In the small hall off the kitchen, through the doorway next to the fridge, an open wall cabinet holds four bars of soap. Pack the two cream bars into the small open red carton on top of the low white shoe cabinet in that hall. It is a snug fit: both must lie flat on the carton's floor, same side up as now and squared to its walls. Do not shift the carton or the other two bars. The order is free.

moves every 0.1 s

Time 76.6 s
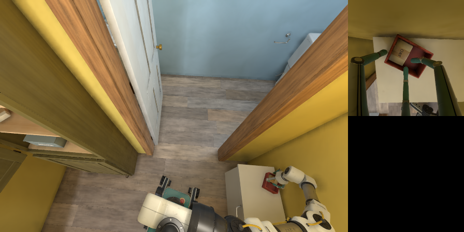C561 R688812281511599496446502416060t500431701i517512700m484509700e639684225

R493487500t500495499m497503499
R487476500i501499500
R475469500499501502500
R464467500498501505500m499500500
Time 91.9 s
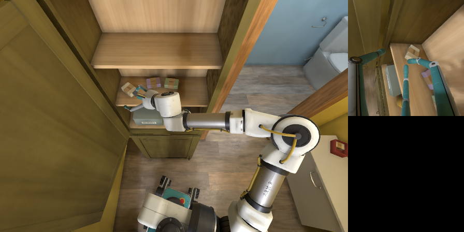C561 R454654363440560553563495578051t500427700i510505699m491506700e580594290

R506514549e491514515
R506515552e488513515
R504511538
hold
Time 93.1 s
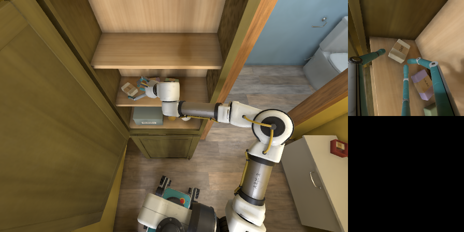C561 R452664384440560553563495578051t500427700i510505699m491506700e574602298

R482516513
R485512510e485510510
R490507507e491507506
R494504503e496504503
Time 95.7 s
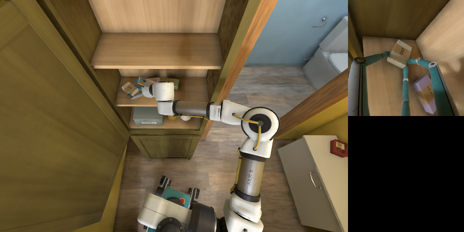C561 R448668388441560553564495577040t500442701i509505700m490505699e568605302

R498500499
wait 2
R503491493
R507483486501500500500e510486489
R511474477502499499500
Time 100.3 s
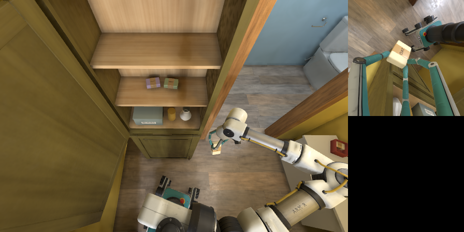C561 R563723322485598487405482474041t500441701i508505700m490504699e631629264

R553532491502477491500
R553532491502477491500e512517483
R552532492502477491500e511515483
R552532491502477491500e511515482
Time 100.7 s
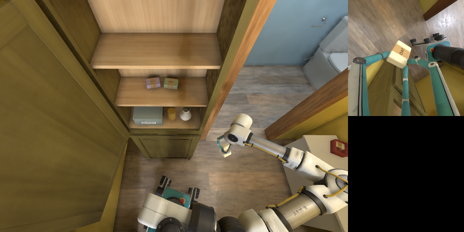C561 R581734320497599487413491451041t500441701i508505700m490504699e635635259

R549529492502478492500e511514482
R536521493501484494500
hold
hold
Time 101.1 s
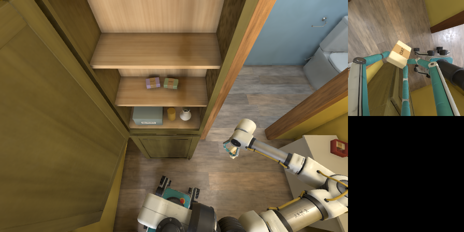C561 R592741318504599488422496437041t500441701i508505700m490504699e637638255

hold
R499499500500499499500
hold
hold
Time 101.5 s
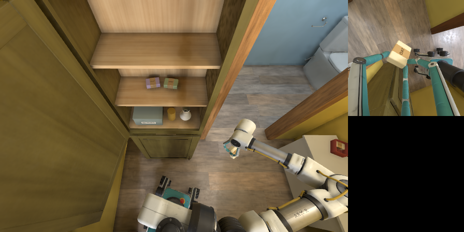C561 R592741318505599488423496436041t500441701i508505700m490504699e637638255

R515508497501493497500
R528516494501487495500
R528516494501487496500
R518510496
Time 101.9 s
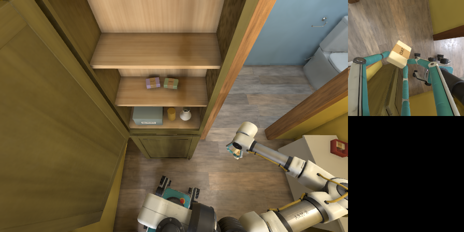C561 R600745317510599490430499428041t500441701i508505700m490504699e639641252

hold
hold
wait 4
R499497500
hold
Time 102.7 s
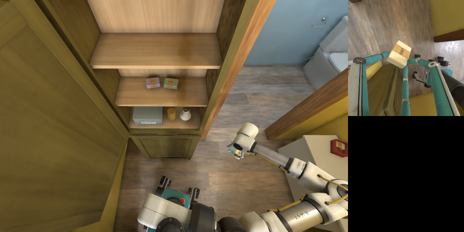C561 R601746317510599490432500427041t500441701i508505700m490504699e639641251

hold
hold
hold
B503498502
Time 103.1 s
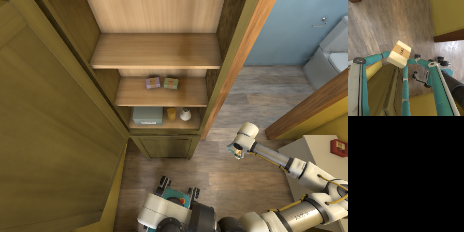C561 R601746317511599490432500427041t500441701i508505700m490504699e639641251

B511493509
B523486519
B535480528
B544475536
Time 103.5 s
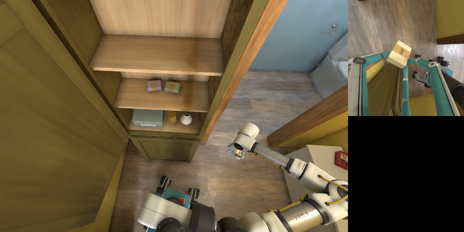C561 R603746317511599490432500427041t500441701i508505700m490504699e640642247

B550472540
B553471542
B553472542
B548474539
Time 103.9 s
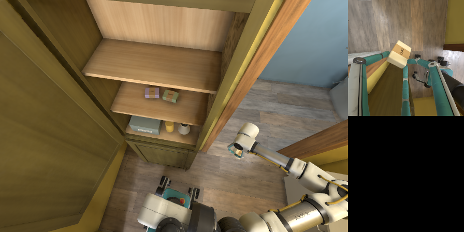C561 R601746317510599490432500427041t500441701i508505700m490504699e636642247

B540478533
B530483525
B519490515
B507495506
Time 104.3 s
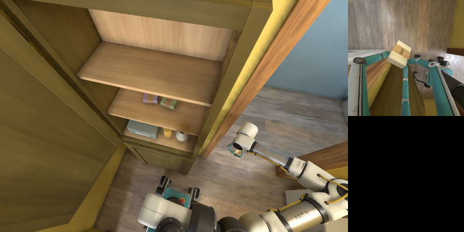C561 R599746317510599490432500427041t500441701i508505700m490504699e636641251

B501493503
B501483505
B503471509
B504461512
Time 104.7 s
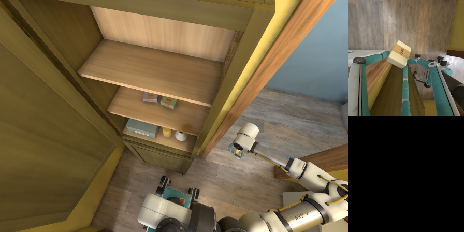C561 R604745316511599490432500427041t500441701i508505700m490504699e641641249

B505453515
B507446517
B508442519
B508439520
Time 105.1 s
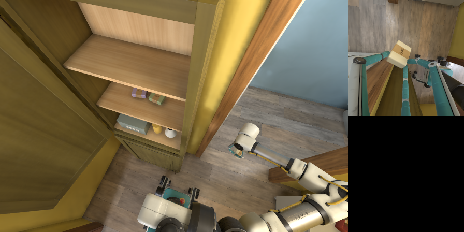C561 R603746316510599490432500427041t500441701i508505700m490504699e638642249

B508438521
B508439521
B508441520
B508445518
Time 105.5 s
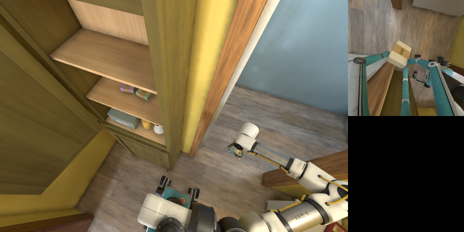C561 R601746317510599490432500427041t500441701i508505700m490504699e636642251

B507450516
B505458513
B504467511
B503477508
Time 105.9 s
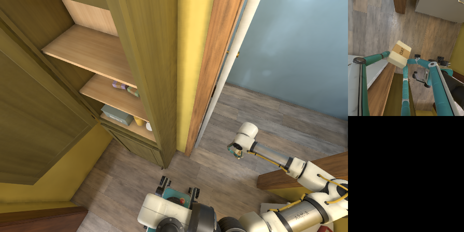C561 R599746318510599490432500427041t500441701i508505700m490504699e635641252

R496497501500500499500 B501488504
B501494498
B504489487
B507476473
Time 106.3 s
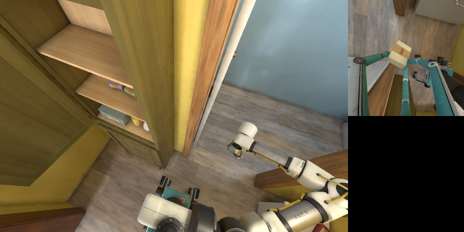C561 R602745317512599490432501427041t500441701i508505700m490504699e640641253

B510463460
B512452449
B514444440
B515440434
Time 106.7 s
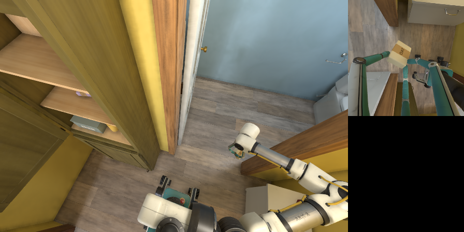C561 R604746316511599490432500427041t500441701i508505700m490504699e639642252

R501499498 B516440432
B515442433
B514447438
B512453445
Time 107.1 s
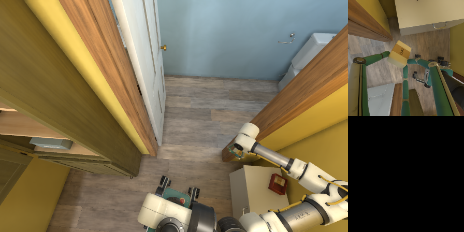C561 R601746317510599490432500427041t500441701i508505700m490504699e635642254

B510461455
B508472468
B505484482
hold
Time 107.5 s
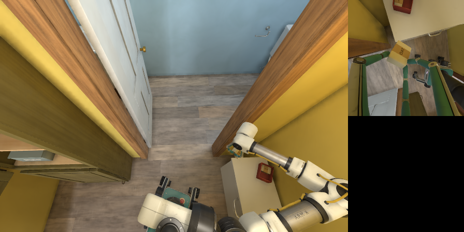C561 R598746318510599490432500427041t500441701i508505700m490504699e635641253

hold
hold
hold
hold
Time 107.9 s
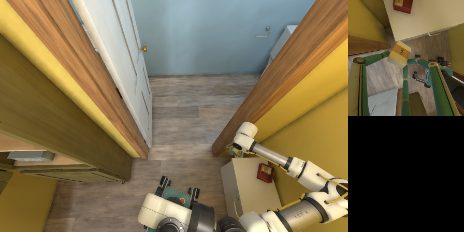C561 R600745317511599490432500427041t500441701i508505700m490504699e639641252

hold
hold
hold
hold
hold
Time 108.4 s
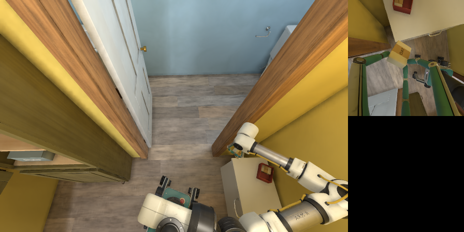C561 R601746317511599490432500427041t500441701i508505700m490504699e639641251

R517511493499498500500
R535524487498495500500
R550535481498493500500e511527468
R556538479498492500500e511528465
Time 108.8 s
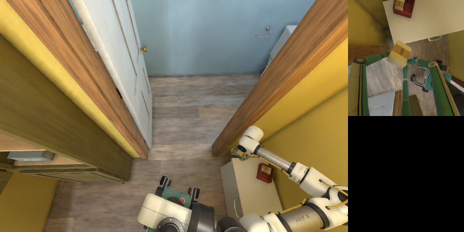C561 R612753313511599489435498424041t500441701i508505700m490504699e641645246

R557539477498492500500e509525466
R557539476498492499500e507526468
R557539476498492499500e505524472
R557539474498492499500
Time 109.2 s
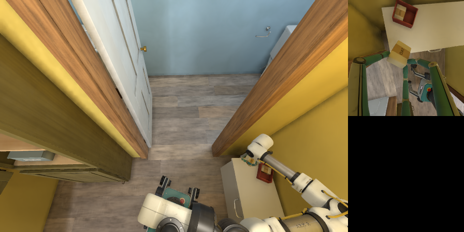C561 R630766306511598487442496418041t500441701i508505700m490504699e643653237

R558538474498492499500
R557538474499492499500
R557538473499492499500
R557538472499492498500e500517485
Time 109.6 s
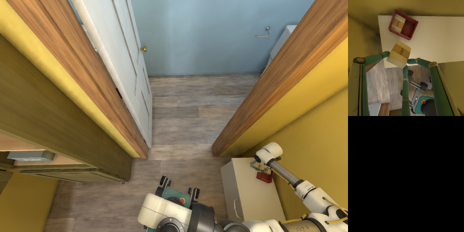C561 R648779299513598486450494414041t500441701i508505700m490504699e644658231

R557537472499491498500
R556536471499491498500
R556536471499491498500
R553534472500492498500
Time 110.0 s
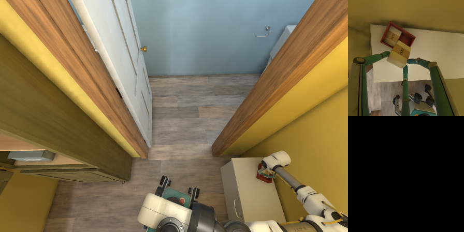C561 R667792290515598486458493409041t500441701i508505700m490504699e644663228

R539524479500494498500
hold
R508503495
hold
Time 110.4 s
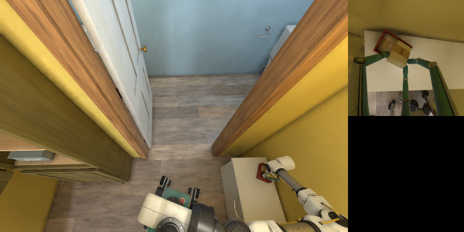C561 R674797286517598486462494408041t500441701i508505700m490504699e643666227

hold
hold
R498505499500500498500
R498512498500501498500
R498518498
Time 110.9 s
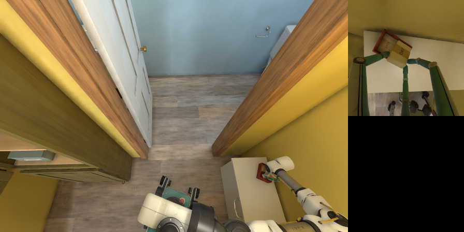C561 R675798286518597486462494408041t500441701i508505700m490504699e643667228

R499520499
R499519499
R499518499
R499515499e498508515
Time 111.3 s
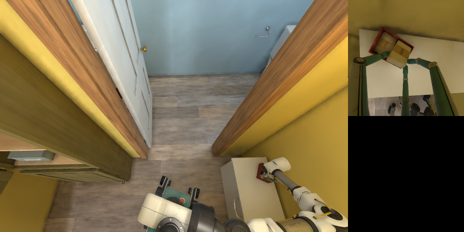C561 R675805286518597486461494408041t500441701i508505700m490504699e642670231

R500513499e498507514
R500511499e498508513
R500510499
R500507498
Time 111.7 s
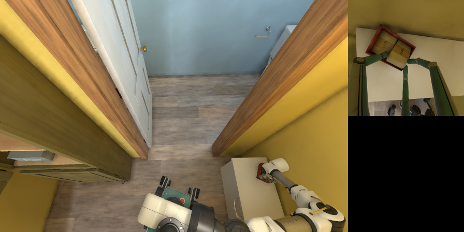C561 R675809285518597486461494408041t500441701i508505700m490504699e642671234

hold
hold
hold
hold
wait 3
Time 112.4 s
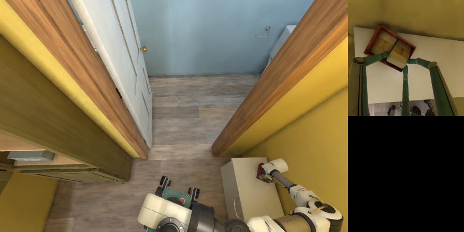C561 R675811285518597486461494408041t500441701i508505700m490504699e642672235

hold
Rt500490500i505503499m495503500
Rt500487499m495503499
Rt500486499
Rt500491499i506504500m494504500
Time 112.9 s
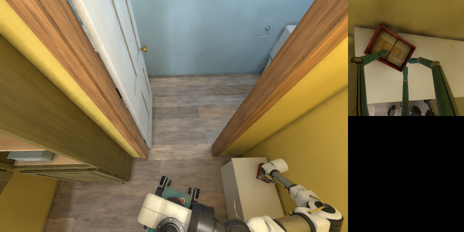C561 R675811285518597486461494408055t500429700i513507699m485507698e642672235

Rt500498500i507504501m495504501
Rm497503501
Ri503502500m498503501
hold
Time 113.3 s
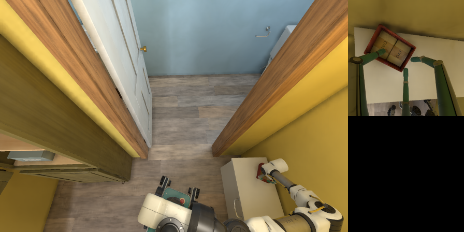C561 R675811285518597486461494408066t500427700i519511699m481511700e642672235

Rt500500499
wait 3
R499487499
R498475499
R495464499
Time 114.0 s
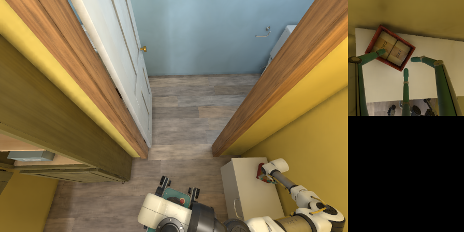C561 R675808285518597486461494408066t500427699i520511699m481511700e642670233

R491459498
R485456499
R480454499
R476452499
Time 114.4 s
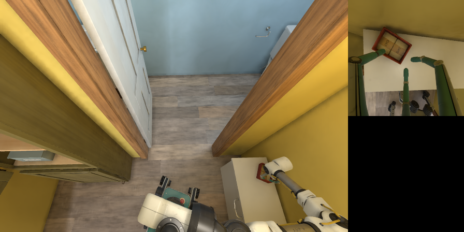C561 R672797285519597486461495408066t500427699i520511699m481511700e644665225

R476453499
R481465499
hold
hold
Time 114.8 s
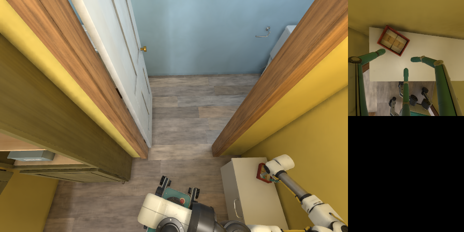C561 R666784285519597487461495408066t500427699i520511699m481511700e644661218

hold
hold
hold
hold
